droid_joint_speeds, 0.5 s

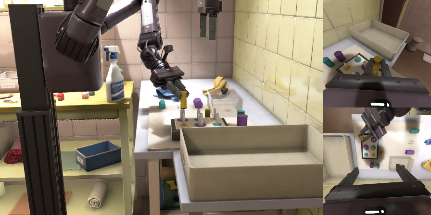R joints 151 7 -136 78 -77 64 143, 509 -109 349, 0 0 -100, 0 100 0, 110. L joints 120 10 -124 122 -6 -31 -53, 406 -179 160, 41 -76 -49, -88 -48 0, 21. Torso joints 667. Base. Camera 185 -1326 457, 12 95 -28, 99 -13 -2

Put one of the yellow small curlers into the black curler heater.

[0.00, 0.00, 0.00, 0.00, 0.00, 0.00, 0.00, 0.00, -0.06, -0.04, -0.04, -0.04, 0.04, -0.03, -0.06, 0.88, 0.000, 0.000, 0.000, 0.000]
